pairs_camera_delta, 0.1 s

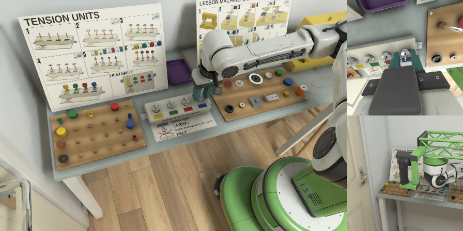R 97 -73 849, -12 54 83, 93 -23 28, 32. Base. Camera 704, 12 -54 -83

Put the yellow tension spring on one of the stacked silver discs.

position x=-3 y=-13 z=-23 rotation rx=+0.1 ry=+0.0 rz=+0.0 | base forward=+0 left=+0 turn_left=+0.0
